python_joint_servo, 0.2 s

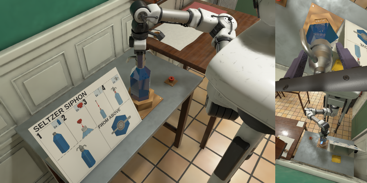R joints 59 100 -69 117 -71 104 -164, 641 7 1036, 0 -1 -100, -72 69 -1, 63. Torso joints 603. Base. Camera 72 531 1632, 52 -46 -72, -67 -74 -1
arm.servo_j([1.021, 1.752, -1.196, 2.039, -1.238, 1.822, -2.854])
arm.gripper.move(0.063)
torso.move(0.603)
base.move(0.000, 0.000, 0.000)

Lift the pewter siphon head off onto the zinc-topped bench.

arm.servo_j([1.019, 1.771, -1.176, 2.022, -1.214, 1.835, -2.858])
